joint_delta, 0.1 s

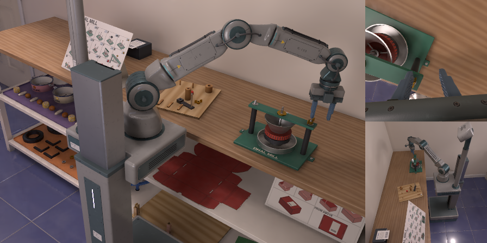R joints 43 52 -21 57 17 74 -89, 460 -526 178, -1 0 -100, 47 -88 -1, 48. Torso joints 592. Base. Camera -876 -844 929, 69 49 -53, 60 -80 4

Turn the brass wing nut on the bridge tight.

R529512508476497509459499 B500500500
